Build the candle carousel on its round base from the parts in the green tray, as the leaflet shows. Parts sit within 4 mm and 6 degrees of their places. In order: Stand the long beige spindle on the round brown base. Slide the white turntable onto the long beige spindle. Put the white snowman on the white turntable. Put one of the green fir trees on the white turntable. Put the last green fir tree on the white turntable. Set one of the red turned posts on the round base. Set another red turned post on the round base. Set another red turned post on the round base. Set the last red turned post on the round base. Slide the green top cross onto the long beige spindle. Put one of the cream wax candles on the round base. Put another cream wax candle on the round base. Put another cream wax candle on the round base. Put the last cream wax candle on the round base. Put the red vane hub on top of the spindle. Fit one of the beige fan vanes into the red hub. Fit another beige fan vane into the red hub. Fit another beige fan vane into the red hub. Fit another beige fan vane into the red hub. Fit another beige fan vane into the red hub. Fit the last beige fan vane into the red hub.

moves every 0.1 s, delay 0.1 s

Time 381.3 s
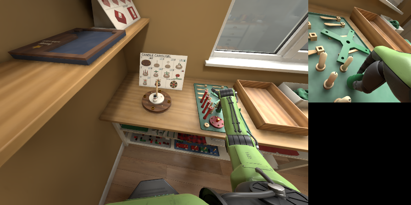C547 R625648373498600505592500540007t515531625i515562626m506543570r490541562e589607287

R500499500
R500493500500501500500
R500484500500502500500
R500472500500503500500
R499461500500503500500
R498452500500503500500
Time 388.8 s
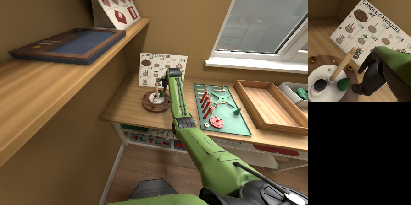C547 R524621399499600506490494599018t515524625i515570626m506543574r490540566e539604307

R552496488496506493500
R552500487496507493500
R552500488496507493500
R553500488496507493500
R553500488496507493500
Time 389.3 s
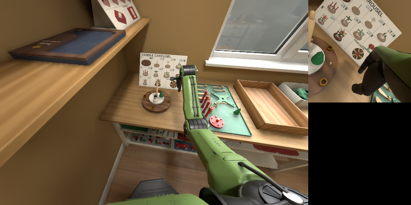C547 R551620393512599499501501600018t515524625i515570626m506543574r490540566e553606305

R553500488496508493500
R553500488497508493500
R553500487497507493500
R553500487498507493500
R553500487498507493500
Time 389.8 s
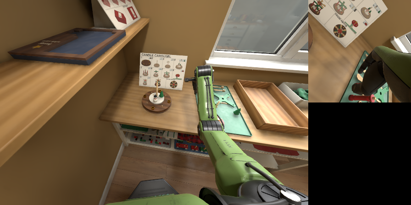C547 R579619387524597490515506599018t515524625i515570626m506543574r490540566e568605302

R553501487498507493500
R553500488498507493500
R553500487498506493500
R553500487498506492500
R553501487499506493500
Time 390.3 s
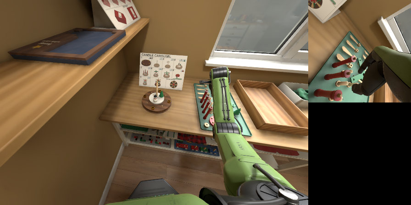C547 R607620380534593483528507596018t515524625i515570626m506543574r490540566e582602298

R553500487499506493500
R552500487500505493500
R552500487500505493500
R552500486500504493500
R552500487500504493500
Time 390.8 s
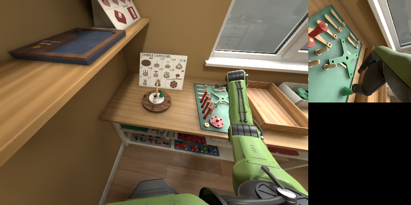C547 R635620374543588478538504592018t515524625i515570626m506543574r490540566e594597293

R549500487500503493500
R541500490500502495500
R530500492500501496500
R516499496
R505500498
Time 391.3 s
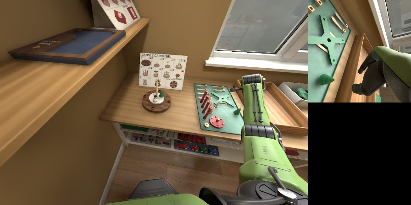C547 R657620369550583476542500591018t515524625i515570626m506543574r490540566e600592290

hold
hold
R498510499
R497522499500499500500
R496533499500498500500
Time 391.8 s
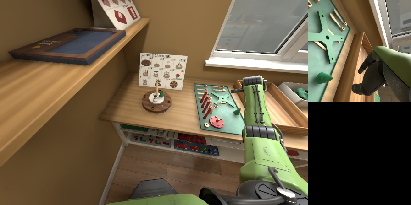C547 R657624368551583476542500591018t515524625i515570626m506543574r490540566e600594289

R497536499500497500500
R498533499500497500500
R499524499
R499513500500499500500
hold
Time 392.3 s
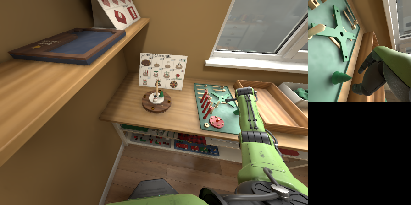C547 R656638368551583478538500592018t515524625i515570626m506543574r490540566e598599287

hold
R500500500
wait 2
R500510500500498500500
R500521500500497500500
R500526500500496500500
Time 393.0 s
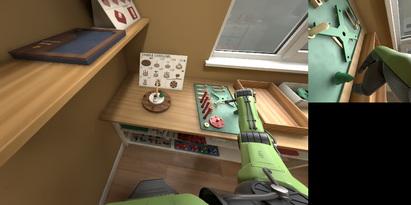C547 R656643368552583480536500593018t515524625i515570626m506543574r490540566e597600287

R500522500
R500513500501498500500
hold
hold
Rt500505500i500494500
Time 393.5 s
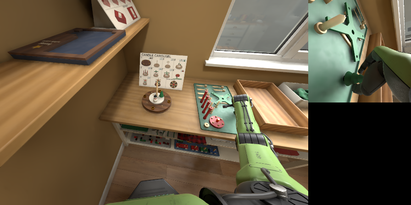C547 R657649368553583482533499594018t515524625i515570626m506543574r490540566e596601286

Rt500506500i500493500
Ri500493500
Rt500505500i501493500
Rt500505500i501493500
Rt501502499i501496499
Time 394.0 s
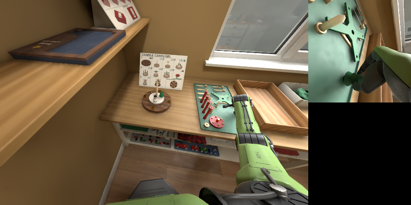C547 R657649368553583482533499594008t515530625i515562627m506543574r490540566e596601286

Rt501504498i501494497m500500498r500500498
Rm500500497r500500497
Ri500496499m500500497
Rm500500497r500500497
hold
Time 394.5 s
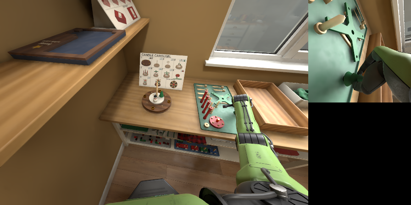C547 R657649368553583482533499594008t515530624i515562626m507544571r490540563e596601286

R500499500
R500493500500501500500
R500485500500502500500
R500473500500503500500
R500463501500504500500m500500498r500501499
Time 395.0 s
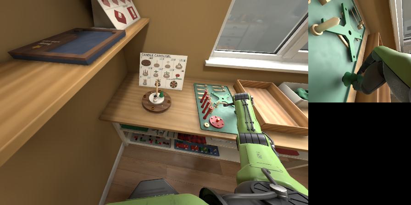C547 R657643368552583480536500593007t515530624i515561626m507544570r490540561e597600286

R500455501500505500500
R500453500500505500500
R500459500
R500469499499502500500
R500484499
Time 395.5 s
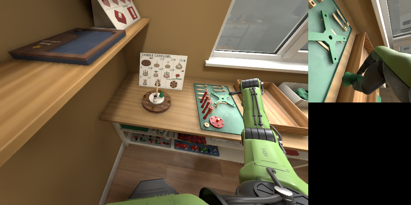C547 R657622368551583477542500591007t515530624i515561626m507544568r490541560e600594289

R500494500
hold
hold
hold
B501500506
B502500517
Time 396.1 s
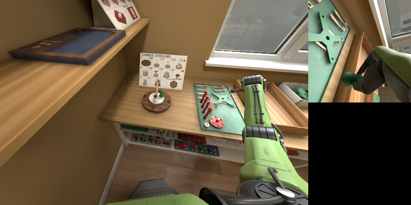C547 R657620368551583476542500591007t515530624i515561626m507544568r490541560e600593290

B503500530
R498500501 B504500541
R498500501 B505500552
R498500501 B506500561
B507500569
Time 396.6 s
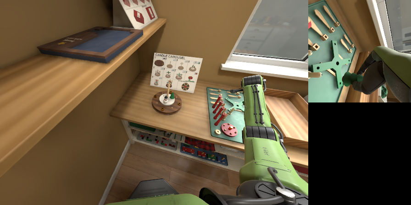C547 R656621369551583477542500591007t515530624i515561626m507544568r490541560e599594290

B508501574
B508501578
R499499500 B508501579
Rt500503500i501496499 B508501579
R499499500 B508501578
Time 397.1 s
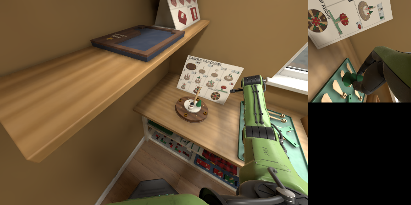C547 R656620369551583477542500591008t515530624i515561626m507544568r490541560e600594290

R499500500500500500500 B508501574
B507501567
B506500560
B505500551
R501499499 B504500541
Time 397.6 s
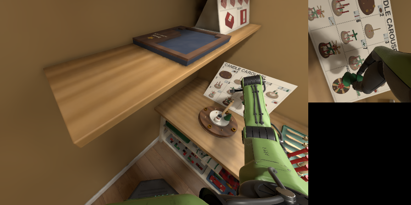C547 R656620368551583476542500591008t515530624i516561626m507544568r490541560e600594289

B503500529
B502500517
R502499499
hold
R501500499501500500500
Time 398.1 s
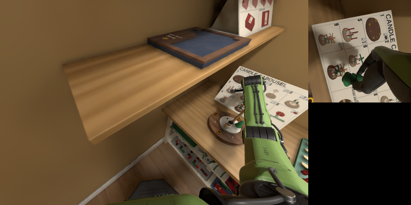C547 R657620368551583476542500591008t515530624i516561626m507544568r490541560e600593289

R499500500
hold
hold
hold
R490501494500501500500
R479502488500503500500
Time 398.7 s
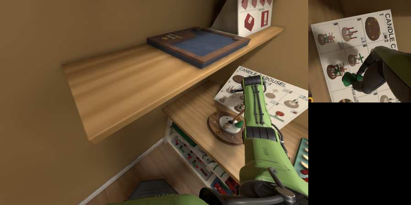C547 R656620368551583477543499590008t515530624i516561626m507544568r490541560e600595288

R470503481501504500500
R464503477501504499500
R460504475
R459504475500501500500
R461505476500500500500
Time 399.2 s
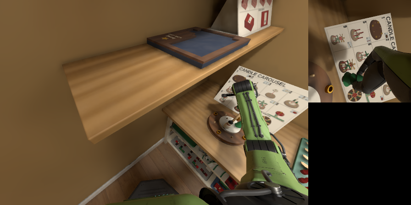C547 R639622357551583476547497588008t515530624i516561626m507544568r490541560e602604276

R464506478500499500500
R475511485500498501500
R487514493500497501500
R495511498
hold
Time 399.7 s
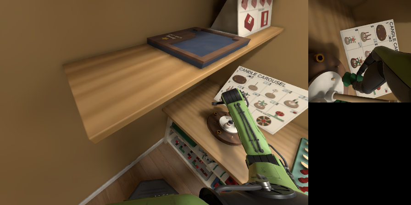C547 R626627349552583478544497590008t515530624i516561626m507544568r490541560e602609268

hold
hold
hold
hold
R500506500500498500500
R499511499501496499500
